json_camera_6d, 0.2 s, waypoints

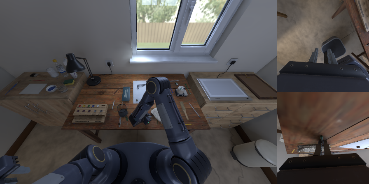R 99 216 818, 56 12 82, -61 -61 51, 7. L -473 334 367, 0 64 77, 64 -59 49, 31. Base. Head 0 50. Camera 780, 0 -64 -77
{"right": {"position": [0.099, 0.216, 0.818], "rotation": [-0.559, 0.787, 0.263, -0.613, -0.605, 0.508], "gripper": 0.007}, "left": {"position": [-0.473, 0.334, 0.367], "rotation": [-0.767, -0.490, 0.415, 0.642, -0.588, 0.492], "gripper": 0.031}, "base": [0.000, 0.000, 0.000], "head": [0.000, 0.871]}

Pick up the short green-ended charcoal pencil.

{"right": {"position": [0.091, 0.220, 0.813], "rotation": [-0.559, 0.787, 0.262, -0.613, -0.605, 0.509], "gripper": 0.000}, "left": {"position": [-0.473, 0.334, 0.368], "rotation": [-0.767, -0.491, 0.414, 0.642, -0.588, 0.492], "gripper": 0.031}, "base": [0.000, 0.000, 0.000], "head": [-0.001, 0.872]}
